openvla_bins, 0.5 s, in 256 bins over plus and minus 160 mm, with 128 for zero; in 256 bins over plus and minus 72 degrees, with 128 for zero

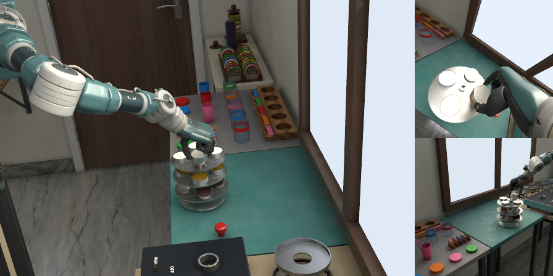R -22 45 1567, 4 78 62, 97 -17 15, 29, tips 15 15 124, 15 74 125, 7 45 62, -10 43 56, -22 41 51. Base. Camera 1745, -9 -89 -46

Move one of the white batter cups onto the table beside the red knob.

128 126 128 114 132 123 37 128 128 128 128 128 128 128 128 128 128 128 128 128 128 128 128 128 128
